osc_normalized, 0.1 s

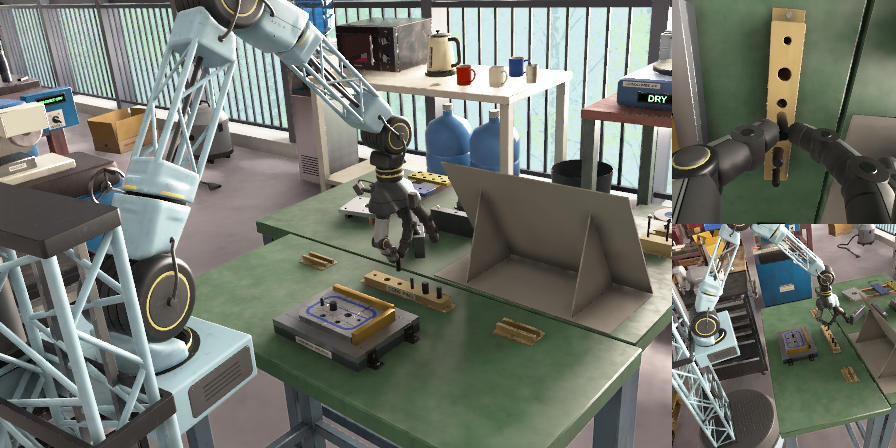R 683 -94 105, 4 -1 -100, 99 -13 4, 5, tips 0 -16 175, 30 107 171, 0 13 178, -30 101 173. Camera -524 -843 767, 74 56 -38, 57 -82 -9

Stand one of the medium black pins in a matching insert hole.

[0.000, 0.000, 0.074, 0.000, 0.000, 0.000, 1.00, 0.000, 0.000, 0.000, 0.000, -0.009, 0.004, 0.000, 0.000, 0.000, 0.000, 0.000, 0.000]
